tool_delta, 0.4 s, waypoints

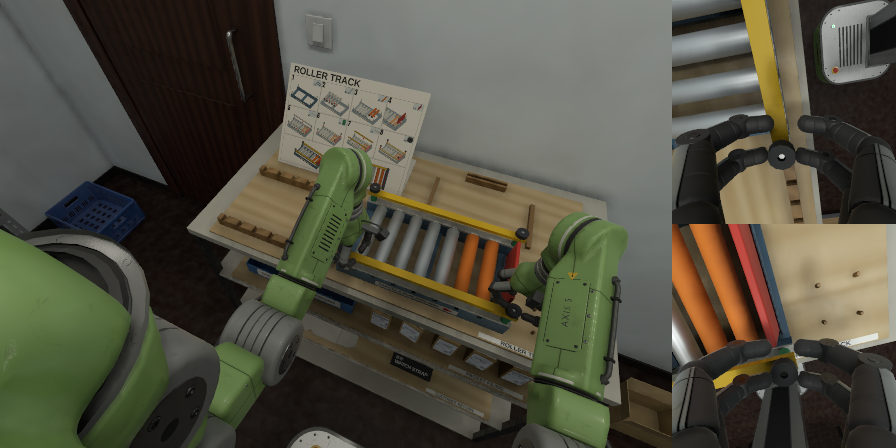R 375 647 290, 4 100 7, 79 1 -61, 20, tips 19 -19 131, 18 17 130, -18 21 131, -18 -20 130. L 34 651 418, 7 100 -5, -57 0 -82, 21, tips 19 20 131, 18 -17 130, -18 -23 131, -18 20 131. Base. Head 24 52. Camera 1630, 0 79 62, 100 0 0

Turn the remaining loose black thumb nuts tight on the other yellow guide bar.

R493514499490501611490t500502498i500493497m500489496r500510497 L491514500490500611479t500488492i500519489m500524487r500477486 B500500500
